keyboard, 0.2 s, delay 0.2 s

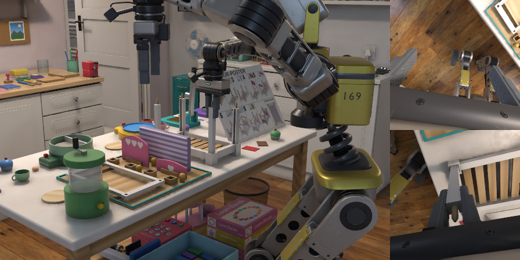R 60 396 1601, -1 100 0, -76 -1 64, 17. L -102 179 1105, 0 100 0, 11 0 99, 110. Base. Camera 580, 0 27 96, 100 0 0

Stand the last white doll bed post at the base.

R> f13 x17
